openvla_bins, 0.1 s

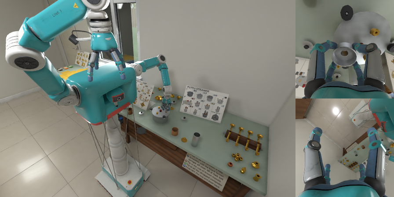R -138 -96 481, 0 83 55, 62 -44 66, 126, tips 0 -73 123, 72 0 123, 0 72 123, -72 0 123. L 182 96 1352, 1 84 55, -86 29 -42, 52, tips 0 32 122, 33 0 123, 0 -33 123, -32 0 122. Base. Camera 970, 0 -84 -55

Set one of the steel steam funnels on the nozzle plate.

128 128 128 128 128 128 255 128 128 128 128 128 128 128 128 128 128 128 128 128 128 128 128 128 128 75 128 128 128 128 128 128 128 128 128 128 128 128 128 128 128
